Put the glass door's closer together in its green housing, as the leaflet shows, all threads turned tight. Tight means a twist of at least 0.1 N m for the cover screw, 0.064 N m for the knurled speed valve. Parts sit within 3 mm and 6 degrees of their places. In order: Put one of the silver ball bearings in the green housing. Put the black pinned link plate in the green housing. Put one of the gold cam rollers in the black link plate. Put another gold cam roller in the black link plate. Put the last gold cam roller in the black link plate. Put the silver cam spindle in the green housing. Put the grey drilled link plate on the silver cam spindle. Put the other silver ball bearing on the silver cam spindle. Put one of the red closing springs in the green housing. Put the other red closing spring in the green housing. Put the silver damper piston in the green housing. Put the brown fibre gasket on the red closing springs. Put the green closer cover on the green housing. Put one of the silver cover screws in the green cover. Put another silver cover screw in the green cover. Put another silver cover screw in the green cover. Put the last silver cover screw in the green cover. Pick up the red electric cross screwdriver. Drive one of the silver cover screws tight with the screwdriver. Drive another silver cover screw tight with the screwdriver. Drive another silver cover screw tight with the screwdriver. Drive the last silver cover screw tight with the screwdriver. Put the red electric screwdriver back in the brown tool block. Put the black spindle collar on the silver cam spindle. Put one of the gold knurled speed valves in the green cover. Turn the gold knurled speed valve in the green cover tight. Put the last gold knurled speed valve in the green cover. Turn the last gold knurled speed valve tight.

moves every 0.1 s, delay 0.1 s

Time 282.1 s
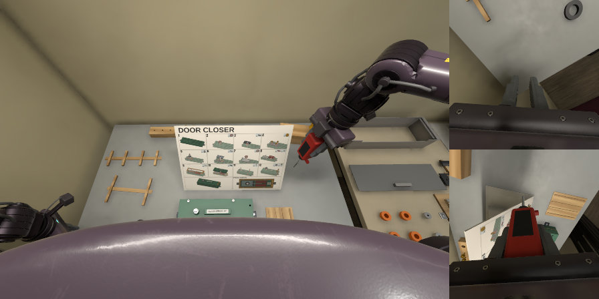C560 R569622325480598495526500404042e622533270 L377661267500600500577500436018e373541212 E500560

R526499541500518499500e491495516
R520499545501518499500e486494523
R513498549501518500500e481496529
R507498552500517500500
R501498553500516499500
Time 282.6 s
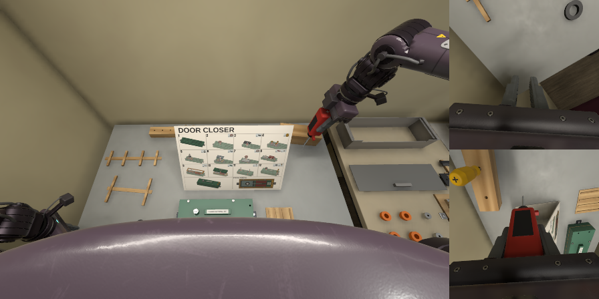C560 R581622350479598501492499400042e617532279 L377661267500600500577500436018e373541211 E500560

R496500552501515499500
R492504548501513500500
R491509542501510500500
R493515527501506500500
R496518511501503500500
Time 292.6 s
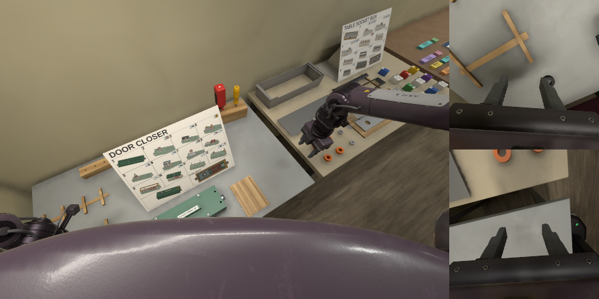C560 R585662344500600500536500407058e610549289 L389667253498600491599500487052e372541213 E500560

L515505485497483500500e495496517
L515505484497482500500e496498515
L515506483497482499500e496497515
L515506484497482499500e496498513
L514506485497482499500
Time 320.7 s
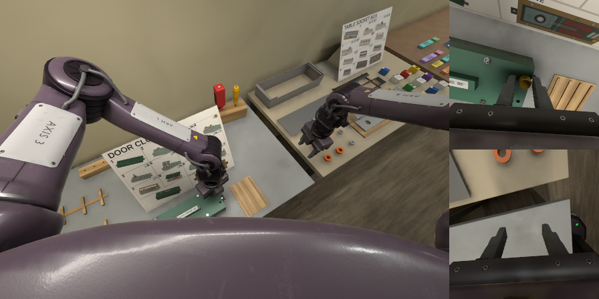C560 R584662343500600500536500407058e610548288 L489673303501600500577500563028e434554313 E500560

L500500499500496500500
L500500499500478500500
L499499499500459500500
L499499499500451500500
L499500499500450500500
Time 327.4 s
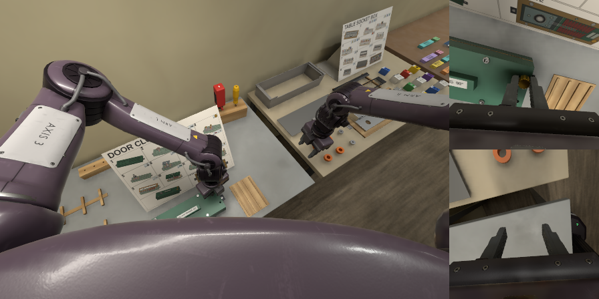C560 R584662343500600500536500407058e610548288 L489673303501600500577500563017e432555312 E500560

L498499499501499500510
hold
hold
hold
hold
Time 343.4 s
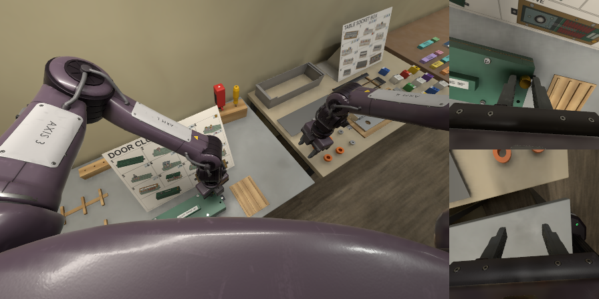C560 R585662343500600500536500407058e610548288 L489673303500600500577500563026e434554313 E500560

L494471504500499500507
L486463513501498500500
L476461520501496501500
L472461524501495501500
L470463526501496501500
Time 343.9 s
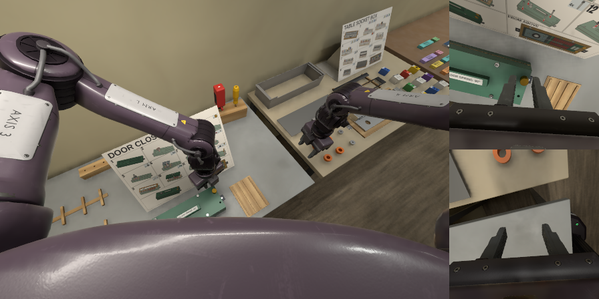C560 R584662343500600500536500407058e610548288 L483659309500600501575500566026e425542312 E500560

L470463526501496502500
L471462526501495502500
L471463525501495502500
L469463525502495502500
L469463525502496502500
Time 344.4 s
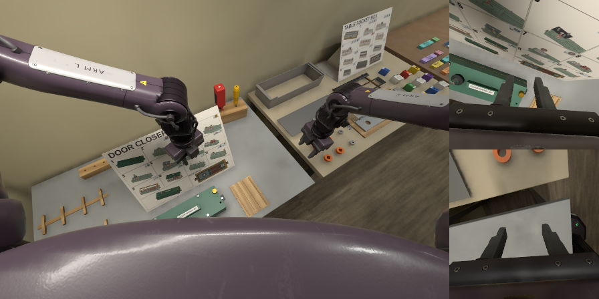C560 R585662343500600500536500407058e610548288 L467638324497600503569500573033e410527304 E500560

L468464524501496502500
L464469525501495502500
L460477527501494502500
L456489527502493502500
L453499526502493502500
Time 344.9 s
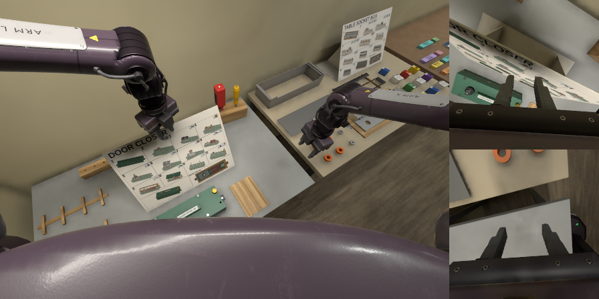C560 R585662343500600500536500407058e610548288 L449620339493600505562500579033e400519295 E500560

L454512522501494502500
L456523518501494503500
L457530514502494503500
L459532511502495502500e493522502
L458533507502495502500e492525501
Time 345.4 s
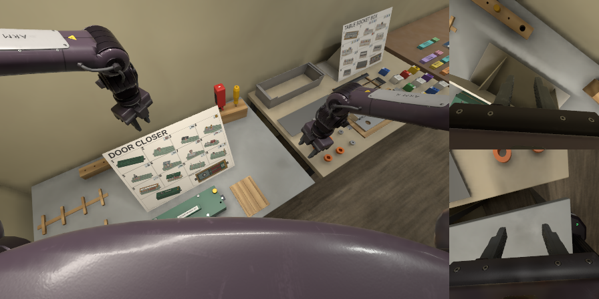C560 R585662343500600500536500407058e610548288 L424628352489599506551500586033e395525292 E500560

L458533505502495502500
L457532502502495502500
L456531499501495502500
L456531496501495502500
L457530495502495502500
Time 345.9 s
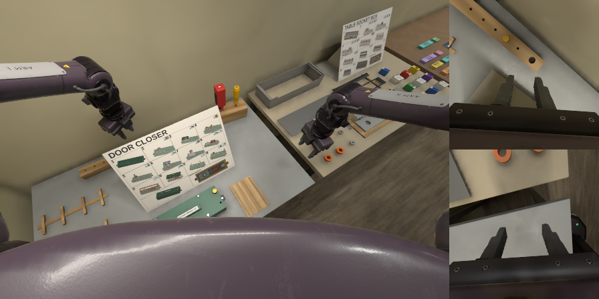C560 R585662343500600500536500407058e611548288 L401647355484599507543500590033e390536291 E500560

L459532492501496502500
L464533491501497501500e503517504
L477531493501498501500
L490526497
L498515498
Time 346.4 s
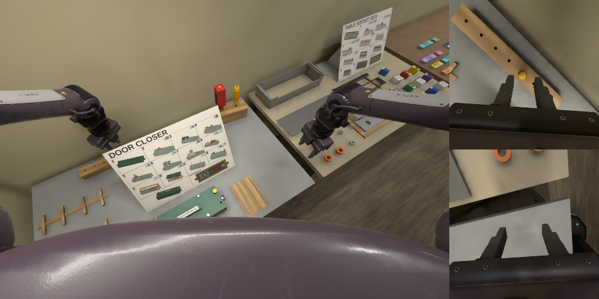C560 R585662343500600500536500407058e611548288 L381665352481598507536500593033e390545292 E500560

hold
hold
hold
hold
hold
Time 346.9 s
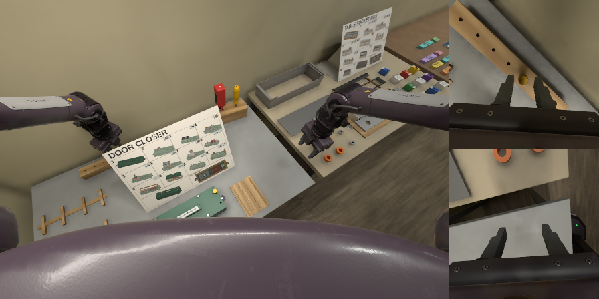C560 R585662343500600500536500407058e611548288 L380669352481598507536500593033e390548292 E500560

L501499499
L502499499
hold
hold
hold
L500508498500499500500
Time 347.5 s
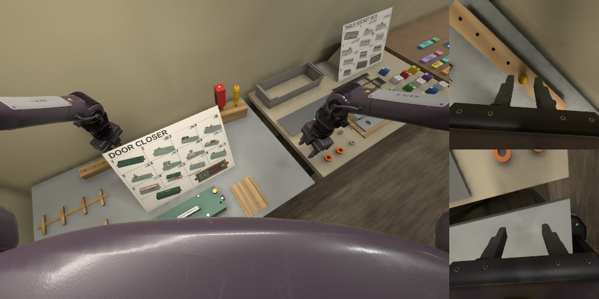C560 R585662343500600500536500407058e611548288 L380669352481598507536500593033e390548292 E500560

L500515497
L501515498
L501511499
L500506498
L500501498
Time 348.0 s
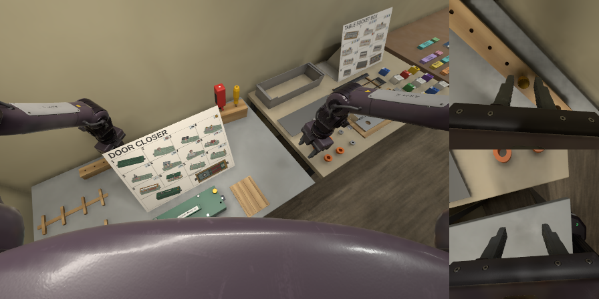C560 R585662343500600500536500407058e611548288 L380676351481598507536500593033e393552294 E500560

hold
L500499498501500500467
L500499499
hold
hold
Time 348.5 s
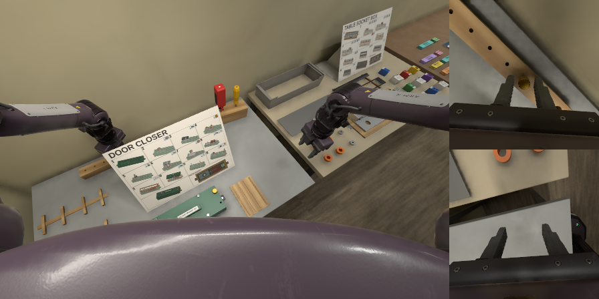C560 R585662343500600500536500407058e611548288 L380676351481598508536499593033e392553294 E500560

hold
hold
hold
L500499499500500500500
hold
hold
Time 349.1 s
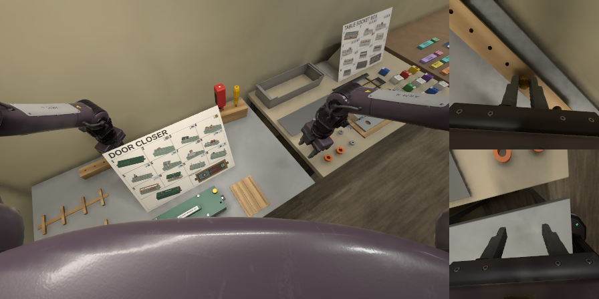C560 R585662343500600500536500407058e611548288 L380676351481598508536500593018e392553294 E500560

L501492499
L501484499
L501478499
L501474498500499500500
L505469499500496500500
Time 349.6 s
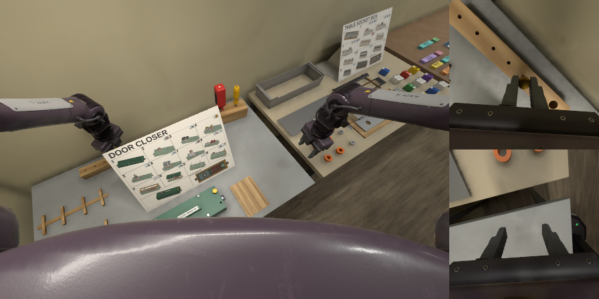C560 R585662343500600500536500407058e611548288 L380669351481598508535500594017e391549292 E500560

L510467500500492500500e495490495
L517471502500487500500e500495500
L522477502499483500500
L525480503499482500500
L525481503500481500500
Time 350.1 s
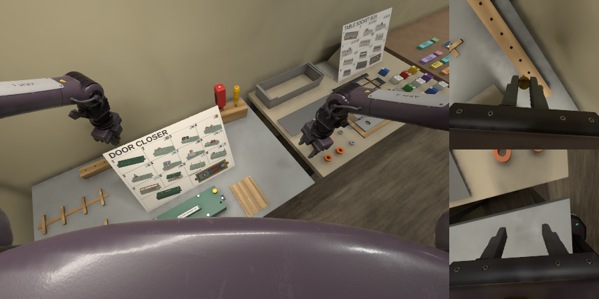C560 R585662343500600500536500407058e611549288 L389654353480598503514500599017e389543291 E500560

L526481502500481500500
L525481501500481500500
L525481501500481500500
L525481501500481500500
L525481501500482500500e517493513
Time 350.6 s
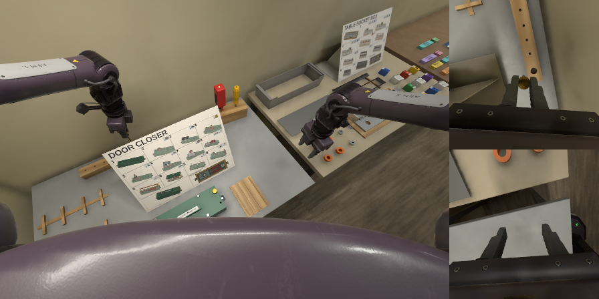C560 R585662343500600500536500407058e611548288 L403644354480598496477500597017e393541295 E500560

L524481501500482500500
L524481500500481500500
L524481500500481500500
L524481499500481500500e519491512
L523481499500481500500e520486511
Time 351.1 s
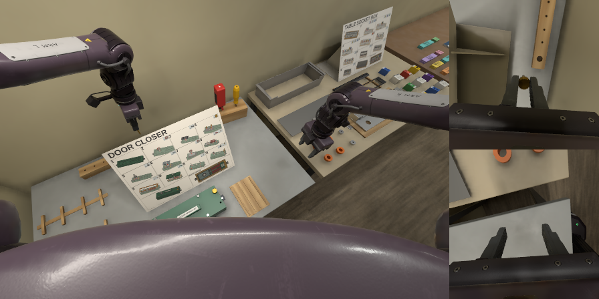C560 R585662343500600500536500407058e611548288 L416634355483598489444499583017e400537300 E500560

L523481498500481500500e520485510
L523482498500481500500e520486509
L523481498500482500500e518485506
L523481497500482499500e516487505
L522481497500481500500e516489505
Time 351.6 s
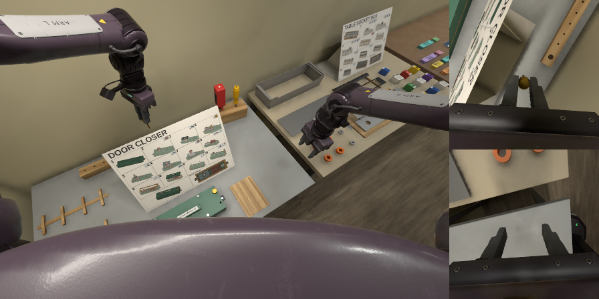C560 R585662343500600500536500407058e610548288 L429624355488598484418499557017e408528303 E500560

L522482496500481500500e515490504
L522482495500481499500e514487502
L521481495500481499500e514486502
L521480495500481500500e512488501
L521482494500481500500e511490501
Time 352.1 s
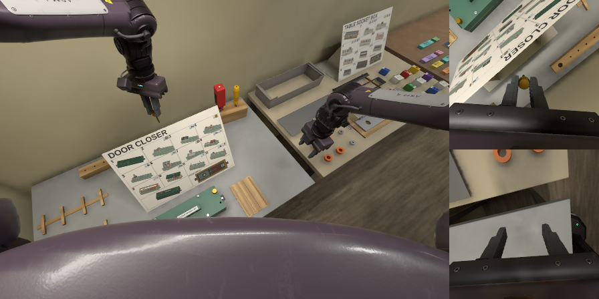C560 R585662343500600500536500407058e610548288 L442613353495598480403500524017e414520303 E500560

L521485493500481500500e508494501
L520488493500481500500e506495500
L519493492500481500500e505496500
L519497492500482499500e501501501
L519498491500482499500
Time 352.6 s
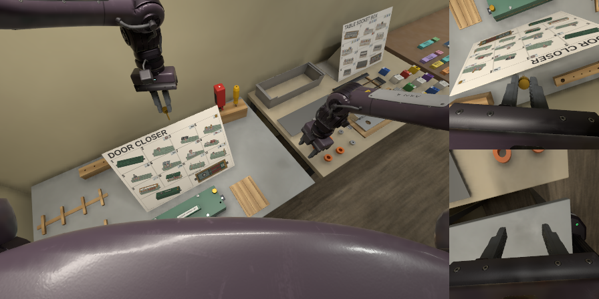C560 R585662343500600500536500407058e610548288 L454607350502598480401499488017e415515301 E500560

L518499491500481500500
L518500490500481500500
L518502489500481500500
L518504488500481499500
L517508488500481499500
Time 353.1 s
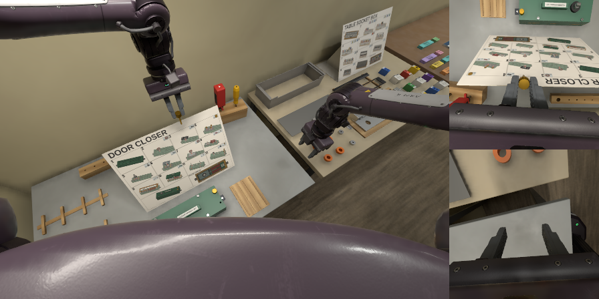C560 R585662343500600500536500407058e610548288 L464608345509598482412500453017e412518301 E500560

L516513487500481500500
L516516486500482500500
L516517486500482499500
L516518485500481499500
L514518484500481500500e497512502
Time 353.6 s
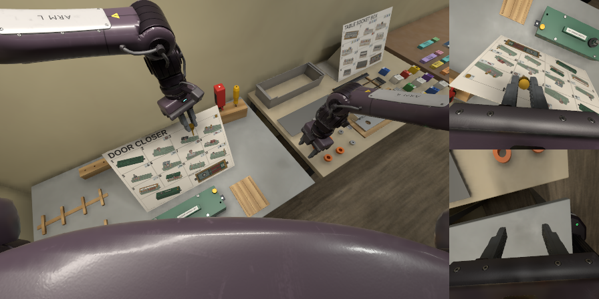C560 R585662343500600500536500407058e610548288 L474616338516598486434500425017e407526302 E500560

L514517483500481500500
L514518482500481500500
L513518481500481500500
L513518480500481500500
L512518480500481500500
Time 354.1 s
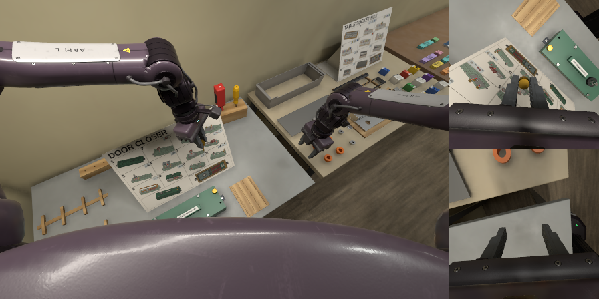C560 R585662343500600500536500407058e610548288 L482627329519598493466500406017e405534303 E500560

L511518478500481500500
L511517477500481499500
L511517476500481499500
L509518475500482500500
L509518474500482500500
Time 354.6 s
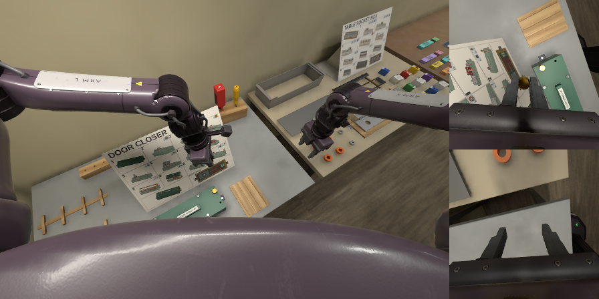C560 R585662343500600500536500407058e610548288 L489637317521598500502499400017e405543304 E500560

L509518473500481500500
L508518472500481500500
L507518471500481500500
L506521471500482500500
L505524473500484500500
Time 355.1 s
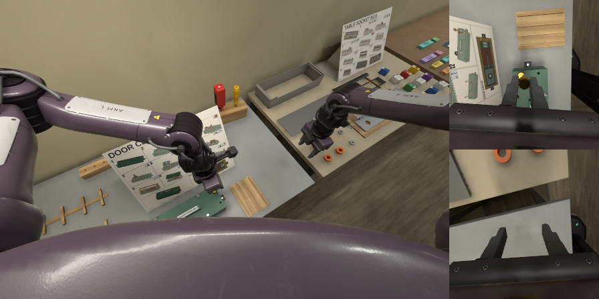C560 R585662343500600500536500407058e610548288 L493648302519598507537500407017e410553306 E500560

L502527481500490500500
L500526490501495500500
L499516496
hold
hold
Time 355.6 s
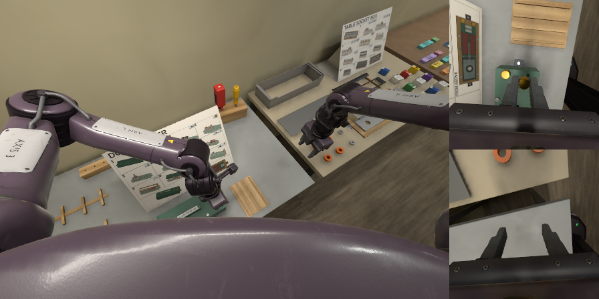C560 R585662343500600500536500407058e610548288 L495659296518598511550500413017e415564306 E500560

hold
hold
hold
L498500499
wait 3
L500500496499499500500
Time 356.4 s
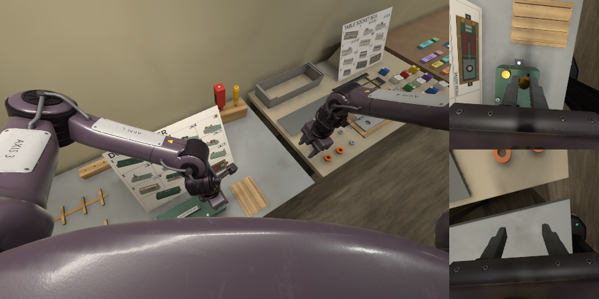C560 R585662343500600500536500407058e610548288 L494660296518598510549500413017e414564306 E500560

L502502494
L502504494
L502504494500501501500e507501503
L501503496e506499503
L499503499500500500500
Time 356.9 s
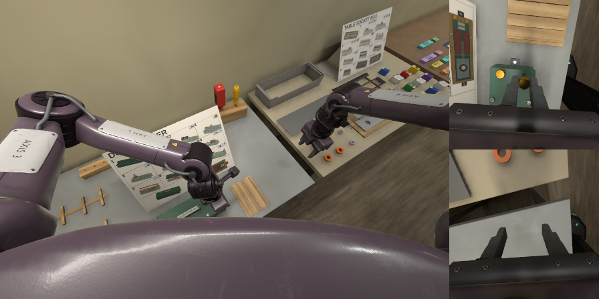C560 R585662343500600500536500407058e610548288 L496661293517598509549500413017e417566306 E500560

L499504499
L499504499
L499502499
hold
hold
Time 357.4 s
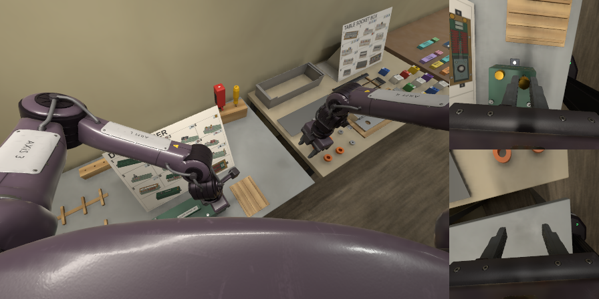C560 R585662343500600500536500407058e610548288 L496663293517598509550500413017e417566306 E500560

L499511498
L499522499
L499522499
L499516499
L499509499
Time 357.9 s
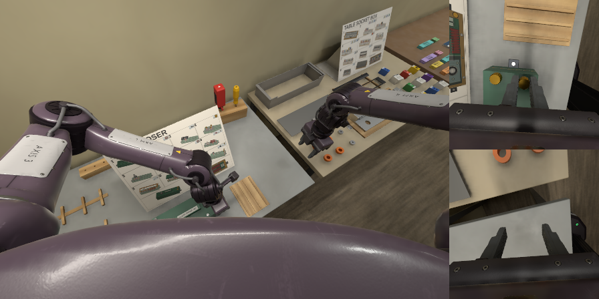C560 R585662343500600500536500407058e610548288 L496671293517598509550500413017e418570305 E500560

hold
hold
L499501498499500500510
hold
hold
hold
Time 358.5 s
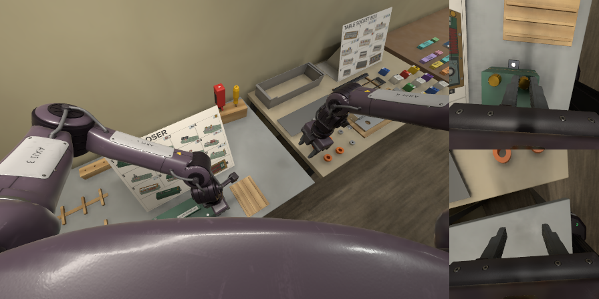C560 R585662344500600500536500407058e610549288 L496673294517598509550500413018e418572305 E500560

hold
hold
L499499499500500501500
L499499499498500503500
L499500499497500505500
L499500499497500506500
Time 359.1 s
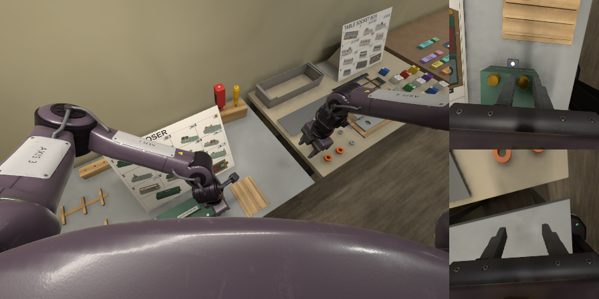C560 R585662344500600500536500407058e610548288 L496673293515599507550499413027e419572305 E500560

L498500499497500506500
L498500499497500506500
L498500498497500505500e515497505
L498500498497500505500
L498500499498492504500
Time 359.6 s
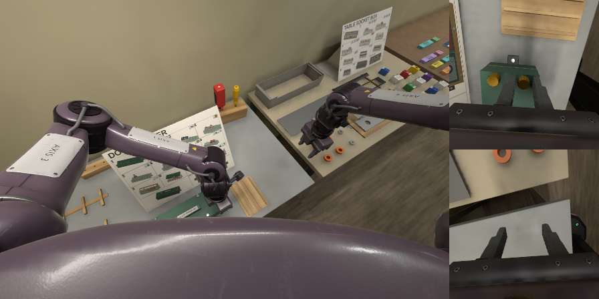C560 R585662343500600500536500407058e610548288 L495673293504600502550499413027e427572307 E500560

L499499499499478502500
L499499499500469501500
L499500499500467500500
L499500499500475500500
L499500499500488500500
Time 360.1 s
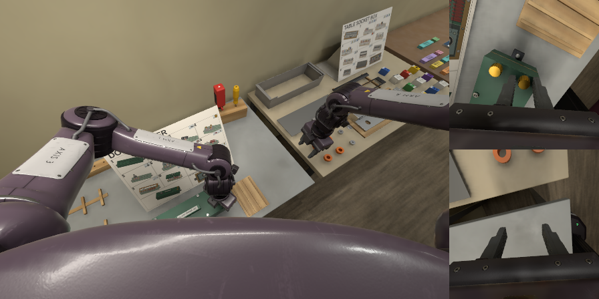C560 R584662343500600500536500407058e610548288 L495673293500600500580500441027e428576306 E500560

hold
hold
L499499499501500500473
hold
hold
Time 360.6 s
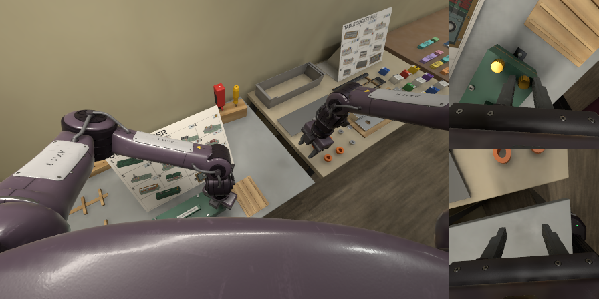C560 R585662343500600500536500407058e610548288 L495673293500600500586500450027e427577305 E500560

hold
hold
hold
L499499499500512500500e503493504
L499499499500533500500
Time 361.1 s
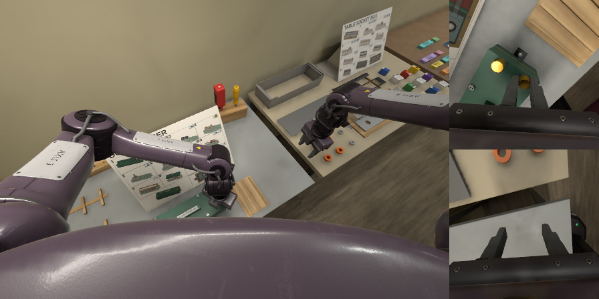C560 R585662343500600500536500407058e610548288 L495673293500600500586500450018e427577305 E500560

L499499499500546500500
L500499499500550500500e509484508
L500499499500550500500
L500499499500550500500e511484507
L500499498500551500500
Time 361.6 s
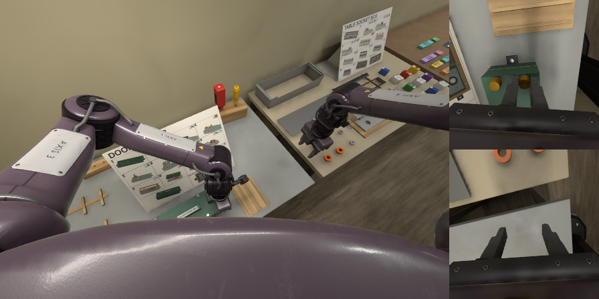C560 R585662343500600500536500407058e610548288 L495673293500600500523500403018e431570309 E500560

L500499498500551500500e512481507
L500499498500551500500
L500499498500550500500
L500499497500550500500e515483504
L499499497500551500500e509487503
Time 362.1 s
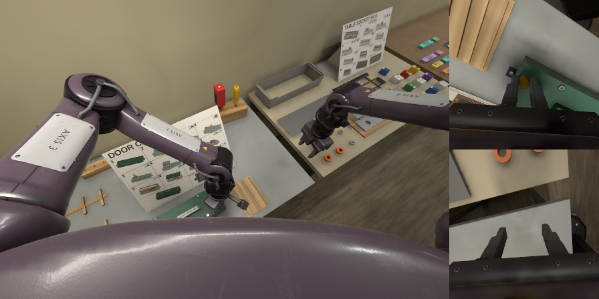C560 R585662343500600500536500407058e610548288 L495673293500600500432500426018e438560312 E500560

L499499497500551500500e505494501
L499499497500550500500e501499500
L499499497500551500500e498504499
L499499497500551500500e501500500
L498499497500550500500e501499500
